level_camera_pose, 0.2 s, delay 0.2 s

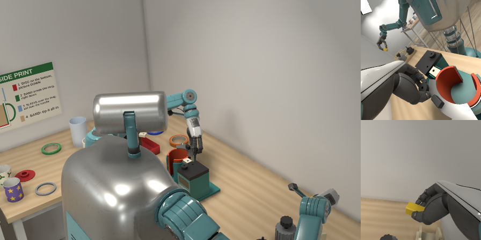R 393 930 1124, -12 75 64, 91 -17 37, 19, tips 16 29 124, 21 63 126, 4 63 126. L 10 1009 1610, -1 100 0, -36 -1 93, 22, tips 17 -28 125, 25 -64 126, 6 -66 125. Base. Camera 1172, -2 47 88, 100 5 0
R598732531488575564591483537019t500500500i500500500m500500500 L503752652499600500464499593022t500500500i500500500m500500500 B500500500

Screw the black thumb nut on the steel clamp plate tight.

R598733531488575564591483537004t502516496i499491497m500495498 L503752652499600501409499541029t500504500i500496500m500497500
